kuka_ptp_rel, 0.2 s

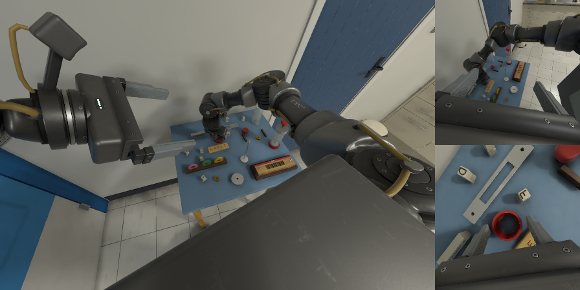R joints 79 26 -108 79 -72 -27 16, 598 -301 32, 24 -29 -93, -77 -64 0, 73. L joints 110 23 -64 142 -55 -9 -53, 326 -58 498, 15 -85 -50, -97 -2 -25, 110. Torso joints 841. Camera 116 -35 678, 53 -28 -80, -47 -88 0

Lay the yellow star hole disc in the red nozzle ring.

R: PTP_REL {A1 5.01, A2 1.41, A3 -3.45, A4 10.33, A5 -1.30, A6 0.94, A7 4.11}
L: PTP_REL {A1 -0.02, A2 0.06, A3 0.01, A4 0.10, A5 0.01, A6 -0.03, A7 0.03}
